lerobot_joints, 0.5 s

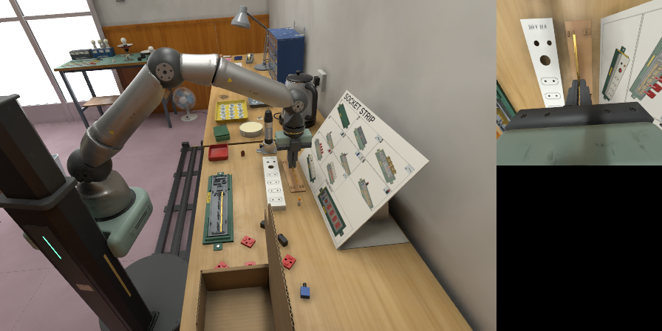R joints 70 43 -6 73 5 64 -89, 215 -604 60, 0 0 -100, 21 -98 0, 3. Torso joints 367. Base. Camera -508 -584 575, 80 15 -58, 14 -99 -6
{"j1.pos": 70.1, "j2.pos": 43.5, "j3.pos": -6.3, "j4.pos": 72.7, "j5.pos": 4.6, "j6.pos": 64.1, "j7.pos": -88.8, "grip.pos": 2, "t1.pos": 367.0, "forward.pos": 0.0, "left.pos": 0.0, "turn_left.pos": 0.0}

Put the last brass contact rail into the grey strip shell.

{"j1.pos": 74.0, "j2.pos": 28.0, "j3.pos": -7.2, "j4.pos": 98.5, "j5.pos": 4.0, "j6.pos": 53.9, "j7.pos": -94.8, "grip.pos": 0, "t1.pos": 367.0, "forward.pos": 0.1, "left.pos": -0.1, "turn_left.pos": 0.0}
